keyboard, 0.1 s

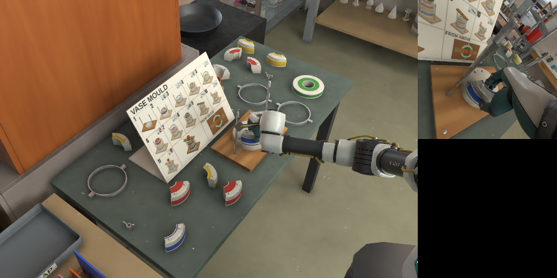R 170 1065 1040, 0 99 11, -17 -11 98, 28, tips 15 25 124, 23 67 126, 6 68 126, -10 43 56, -22 42 51. Base. Camera 1148, 0 72 69, 100 0 0

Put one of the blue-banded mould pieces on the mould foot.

> a1 f2 x15
